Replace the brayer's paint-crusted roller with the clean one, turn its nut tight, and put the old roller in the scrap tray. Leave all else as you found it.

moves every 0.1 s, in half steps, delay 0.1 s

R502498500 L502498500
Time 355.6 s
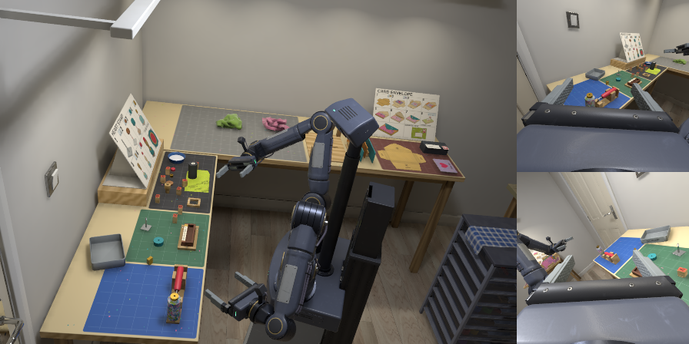C531 R500751643452507413422542547110e590700684 L503755502427507568568505573110e561701520

B501501504
R502500500 B503505515
B506509529
B509513543
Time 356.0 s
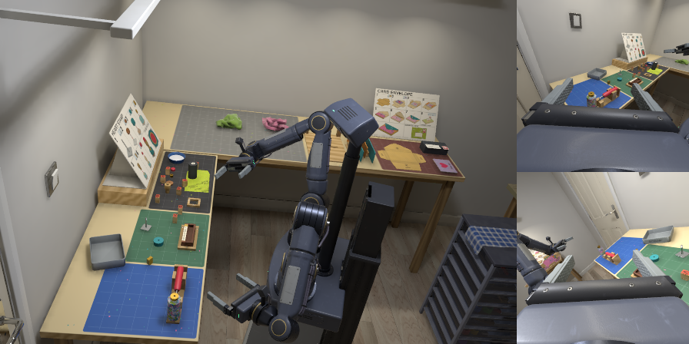C531 R496751637456507411420542543110e585700682 L506755496424507565565505576110e562701517

B511517555
B513520563
B514522568
B514523571
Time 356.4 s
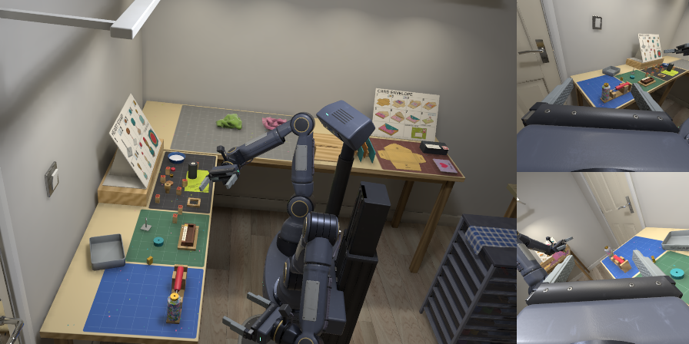C531 R483751611473507404413542527110e562700671 L519755474413507549550505587110e571701505

B513522569
B513520566
B512518559
B510515548
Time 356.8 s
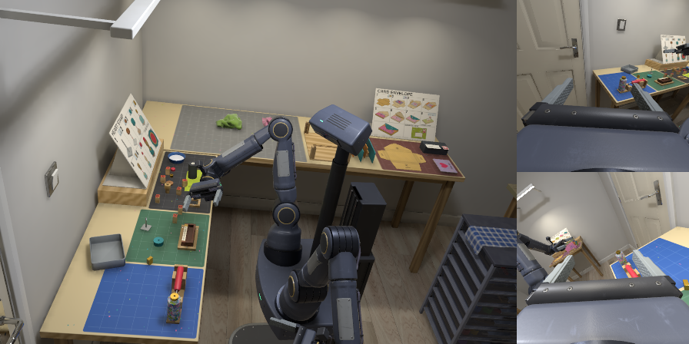C531 R476751580493507401410542509110e541700656 L538756453405507531531504595110e583701494

B507512536
B504507521
hold
hold
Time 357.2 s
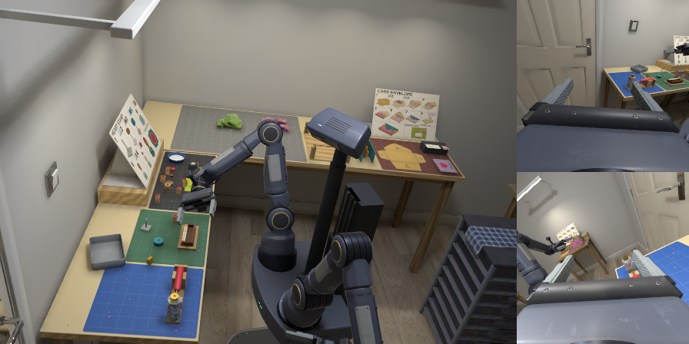C531 R475751568500507400409542503110e534700649 L546756446403507524524504597110e588701491

hold
hold
R498508484513498508500
R497520467526498516500
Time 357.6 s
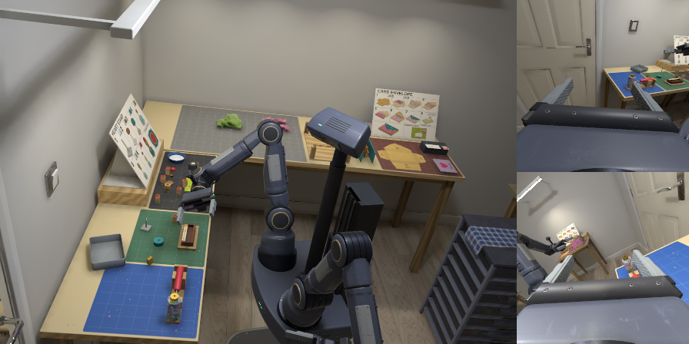C531 R475752568501511401408540504110e534700648 L546755447403507524524505597110e588701491

R493530450539496522500
R493536438551492526500
R490540430558488531500
R488540431558484531500
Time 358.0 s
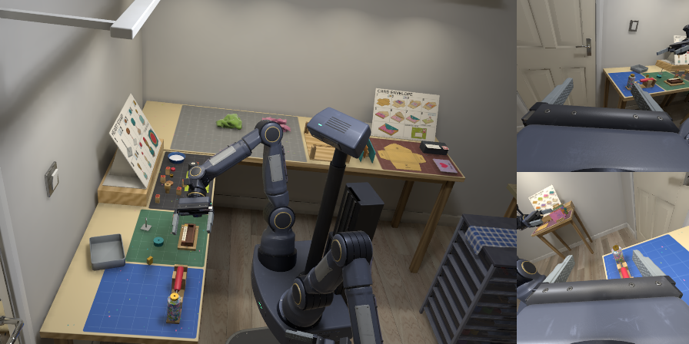C531 R473760554501545411402519508110e531700645 L546755447403507524524505597110e588701491

R488540429560480531500
R486540429560478529500
R488538431561476525500
R489538436561474521500
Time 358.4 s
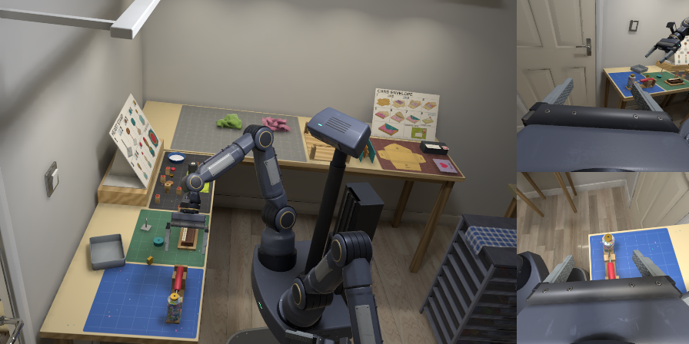C531 R470768540501577436400499497110e523700635 L546755447403507524524505597110e588701491

R489536438562470517500
R489534440558470515500
R490530446553472510500
R493524454545476507500
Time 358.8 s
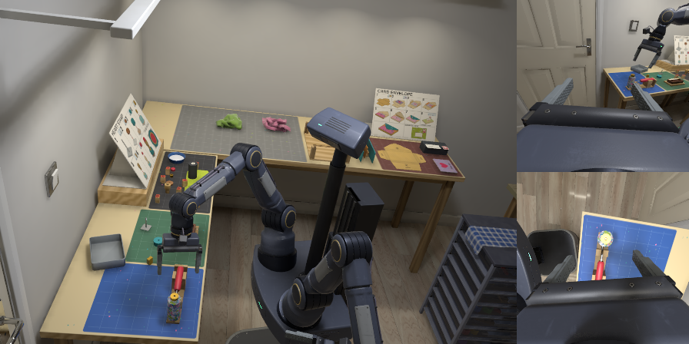C531 R467776525501598481405495469110e512708599 L546756447403507524524504597110e588701491

R495518465534480503500
R497510479520488501500
R499504492510494501500
hold
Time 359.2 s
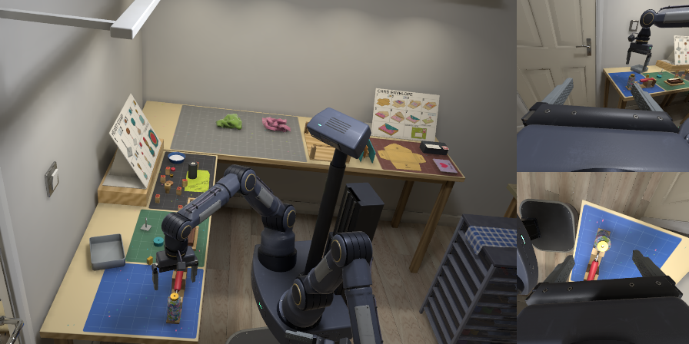C531 R466779519500600500409500459110e510717584 L546756447403507524524505597110e588701491

hold
hold
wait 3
R501496504
hold
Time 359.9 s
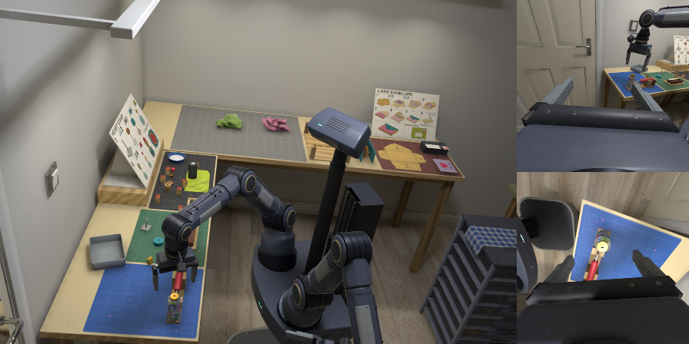C531 R466779519500600500409500459110e510716584 L546755447403507524525505597110e588701491

hold
hold
R502518502500500500460
R502540502500500500460
R502552502500500500460
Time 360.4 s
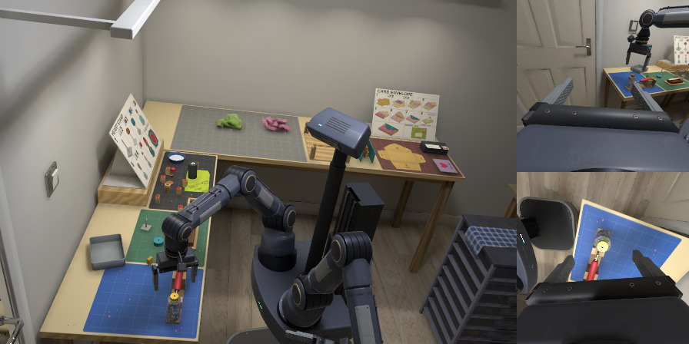C531 R466781519500600500409500459110e510716584 L546755447403507524525505597110e588701491

R504554503
R504548503500500500460
R501534504500500500460
R499518504500500500472
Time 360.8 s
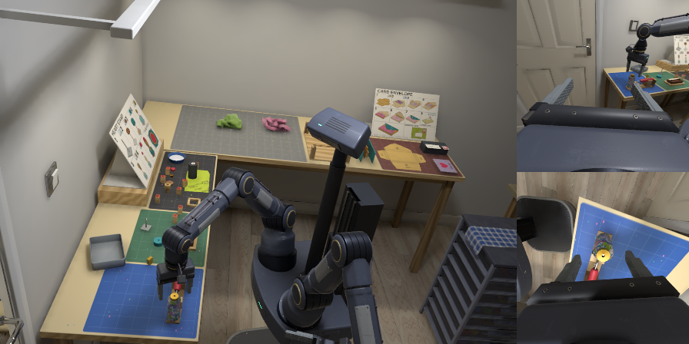C531 R466792519500600500409500459076e508718583 L546755447403507524525505597110e588701491

hold
hold
R502498502500500500460
R502498502500500500460
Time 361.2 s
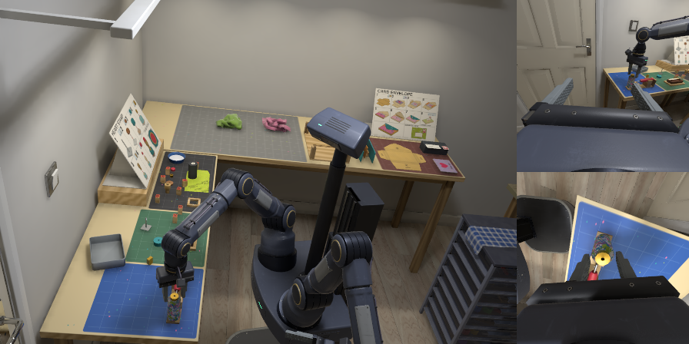C531 R466795519500600501409500459041e508718583 L546755447403507524525505597110e588701491

R502498502498500500466
hold
R502498502500492500500
R502498500500456500500
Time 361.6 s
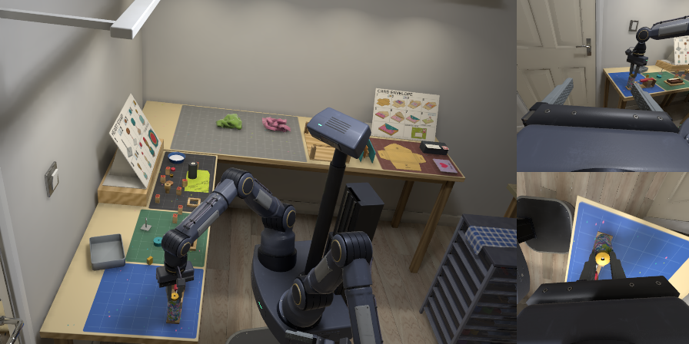C531 R466795519500600500409500458024e508718583 L546755447403507524525505597110e588701491

R502498500500416502500
R502498502500398500500
R502498502500396500500
R502498502500394498500
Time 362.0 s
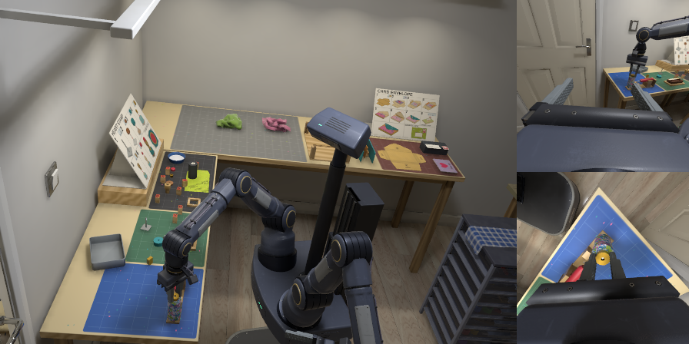C531 R466795519500600501450500413024e505719585 L546756447403507524525505597110e588701491

R502498502500394498500
R502498502500396498500
R502498502500394500500
R501498504500396500500e476514515
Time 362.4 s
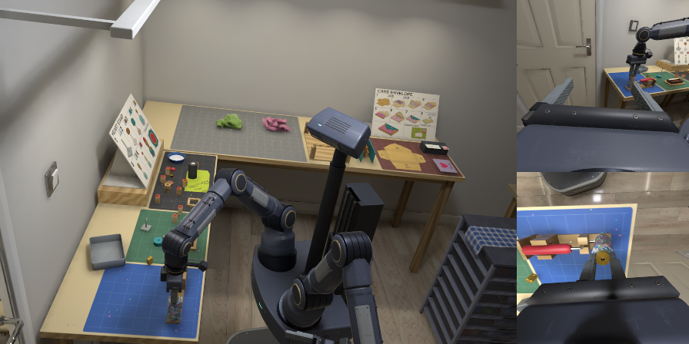C531 R466795519500600501528501404024e501721588 L546755447403507524525505597110e588701491

R501498504500396498500
R501498504500394498500
R501498504500394500500
R501498504500396500500
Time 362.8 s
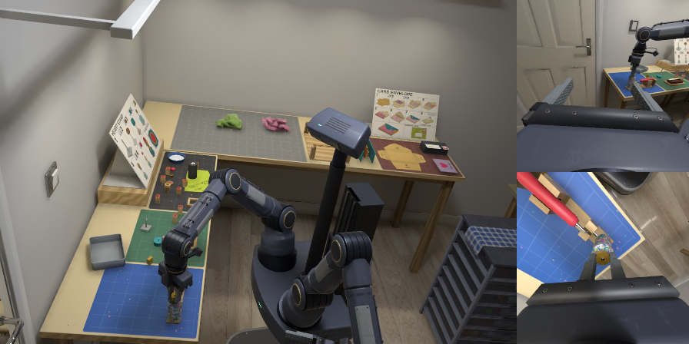C531 R466795518500600500584500445024e497724590 L546756447403507524525504597110e588701491

R501500506500398500500
R501500506500394500500
R501500506502396500500
R499500506502396500500
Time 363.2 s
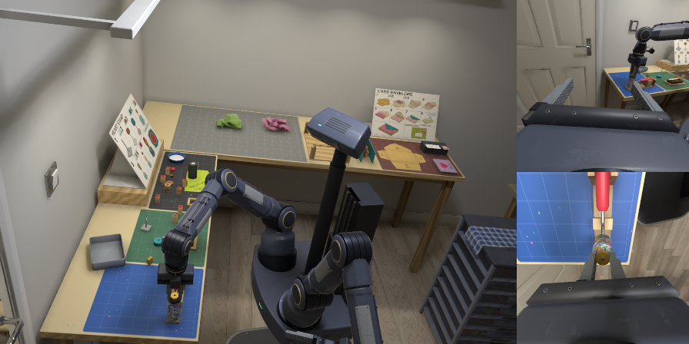C531 R467795518500600500598500522024e494726592 L546756447403507524525504597110e588701491

R499498506500396500500e481520507
R499498506500396500500
R499500504502396500500
R499500504502396500500
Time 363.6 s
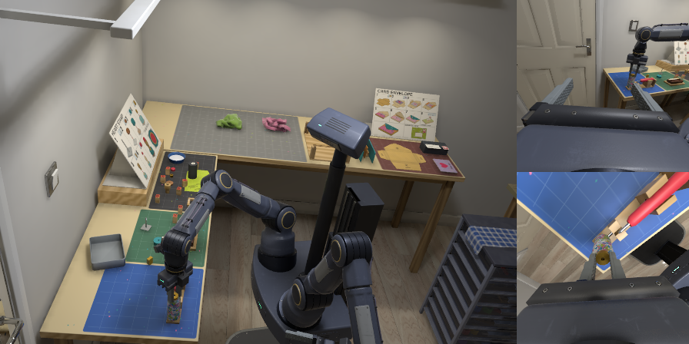C531 R467795519500600500544500590024e489731594 L546755447403507524525505597110e588701491

R499498504500394502500
R499498504500394502500
R500498502500402502513
R500498502500438502500e490512502
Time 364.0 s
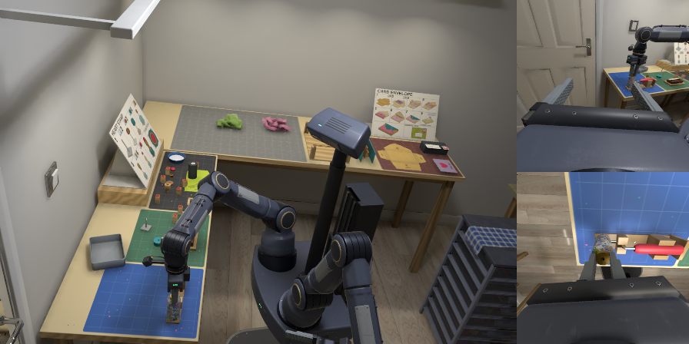C531 R466795519500600500467500594024e487734595 L546755447403507524525505597110e588701491

hold
R502498502500498500500
hold
hold
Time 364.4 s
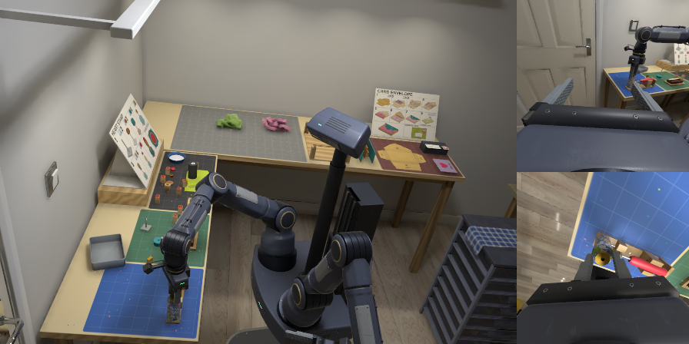C531 R466795519500600500450500587037e486734595 L546756447403507524525505597110e588701491

hold
hold
R500498502500546500500
R500498502500592502500
R502498502500608502500
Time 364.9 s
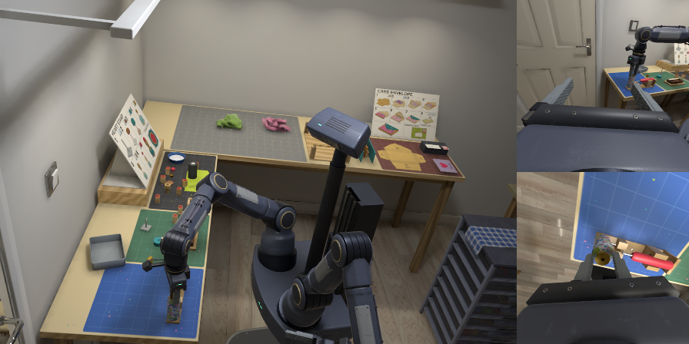C531 R466795519500600500473500596037e487734594 L546756447403507524525505597110e588701491

R504498503500606500500
R502498502498608500500
R500498502500608500500e511490496
R502498502500610500500
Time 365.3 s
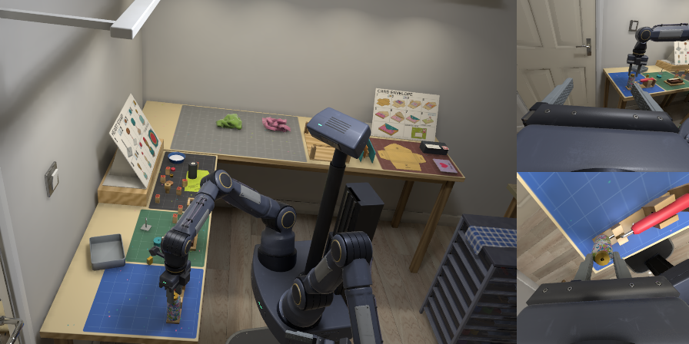C531 R466794519500600500560500580037e491729593 L546755447403507524525505597110e588701491

R502500502500610500500
R502498502500606500500
R502498502500606500500
R502496502500608502500
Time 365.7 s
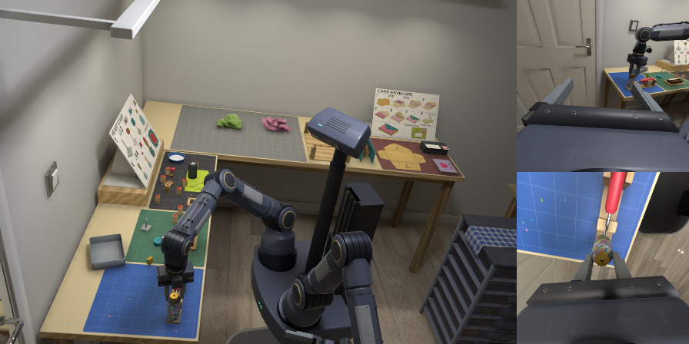C531 R466795519500600500600500509037e494726591 L546755447403507524525505597110e588701491

R502498502500606500500e513490494
R502498502498608500500
R500500502500608500500
R502498502500606500500
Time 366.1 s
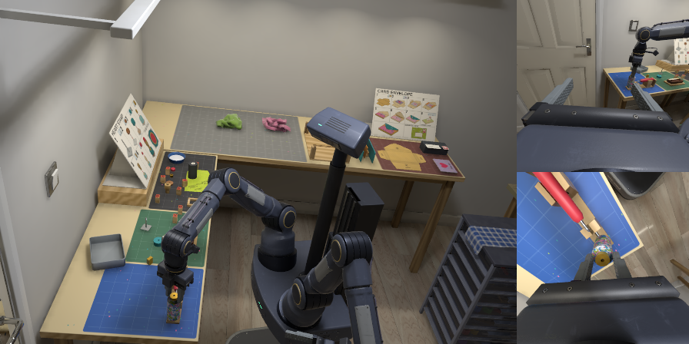C531 R466795519500600500574500433037e498723589 L546755447403507524525505597110e588701491

R502498502500606500500
R502498502500608500500
R502498502500606502500
R502498502500606502500e515494492
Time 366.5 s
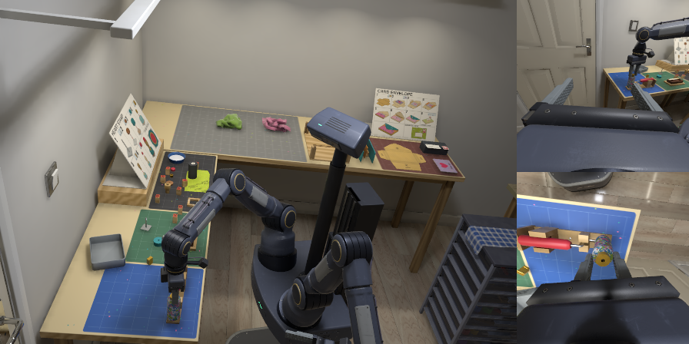C531 R466795519500600500503500400037e502720587 L546756447403507524525504597110e588701491

R502498502500608500500
R499498504498608500500
R502498502498608500500
R502498502500610500500
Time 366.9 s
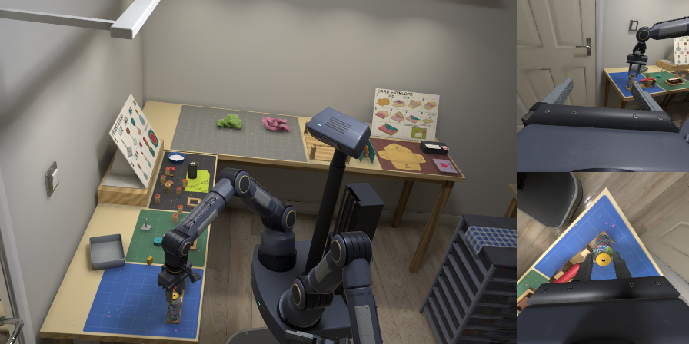C531 R466795519500600500436500423037e505719585 L546755447403507524525505597110e588701491

R502498502500608500500
R502498502500606502500
R502498502500600502500
R502500502500560500500
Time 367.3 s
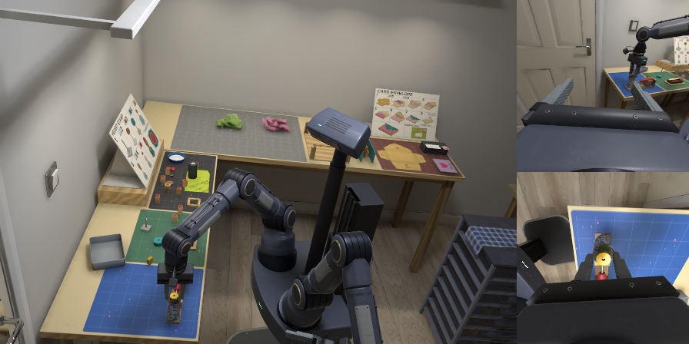C531 R466794519500600500400500504037e511717581 L546755447403507524525505597110e588701491

R500500502500520500500
hold
R502498502500500500463
hold
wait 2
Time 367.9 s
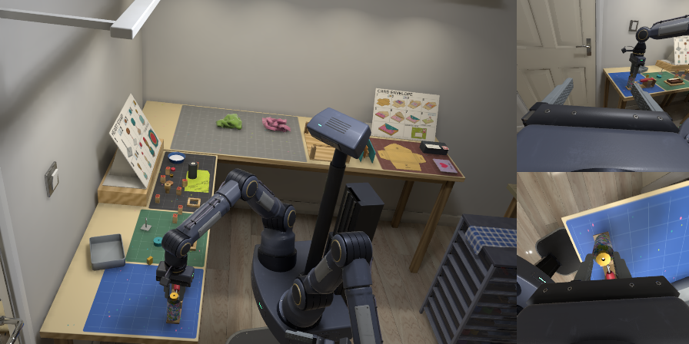C531 R466795519500600500401500513037e511718580 L546755447403507524525505597110e588701491

hold
hold
hold
hold
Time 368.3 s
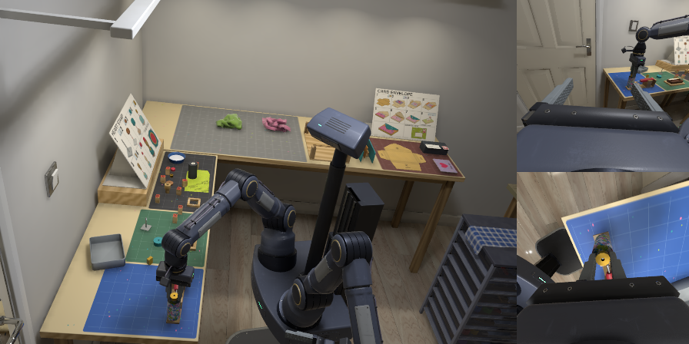C531 R466795519500600500401500513025e511718580 L546755447403507524525505597110e588701491

R502498502500454500500
R502498502500408500500
R502498502500392500500
R502498502500392500500e473508518
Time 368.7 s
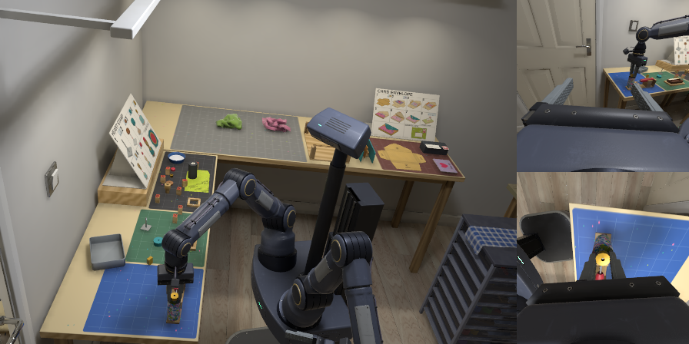C531 R466795519500600500405500469024e510718582 L546755447403507524525505597110e588701491

R502498502500392500500
R502498502500392498500
R502498502500392498500
R502498502500392500500
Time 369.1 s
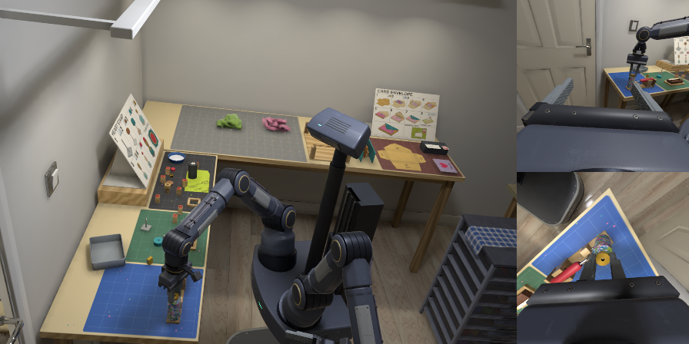C531 R466795519500600500467500405024e504720586 L546755447403507524525505597110e588701491

R502498502500392500500
R502498502500392500500
R500498502500392500500
R500498502500392500500
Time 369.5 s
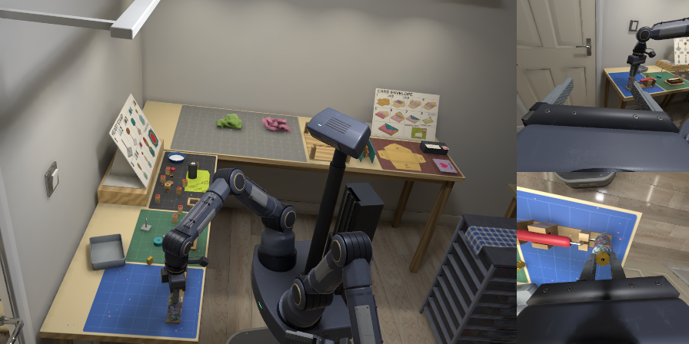C531 R466794519500600500548500412024e500722589 L546755447403507524525505597110e588701491

R501498504500392500500
R502498502500394500500e476516511
R502498502500392500500
R499498504500392500500
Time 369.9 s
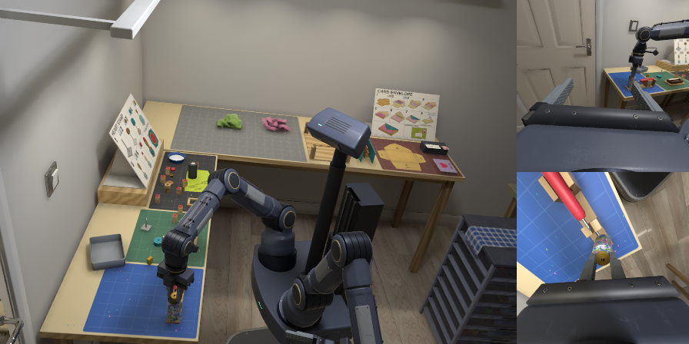C531 R466794519500600500597500476024e495725591 L546755447403507524525505597110e588701491

R501498504500392500500
R502498502500390500500
R502498502500392500500
R502498502500394500500
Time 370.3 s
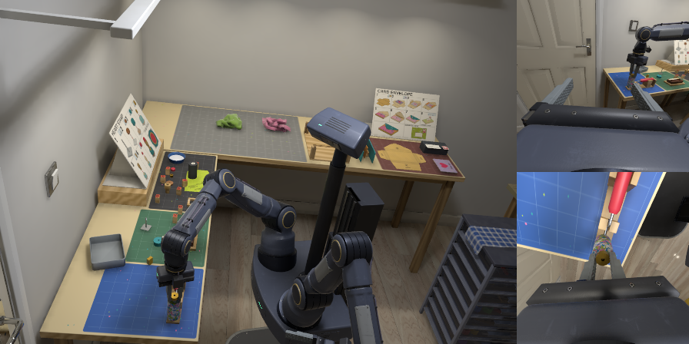C531 R466794519500600500584500554024e492728593 L546756447403507524525505597110e588701491

R501498504500392500500
R501498504500392500500e483520506
R502498502500392500500
R502498502500390500500
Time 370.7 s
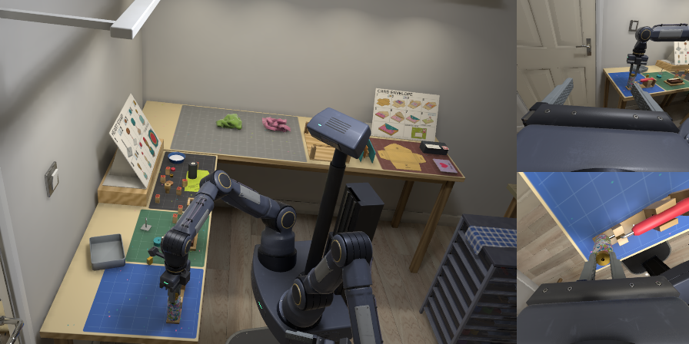C531 R466794519500600500527500596024e490730594 L546756447403507524525504597110e588701491

R502498502500392500500
R502498502500400500513
R502498502500440500500
R502498502500480500500
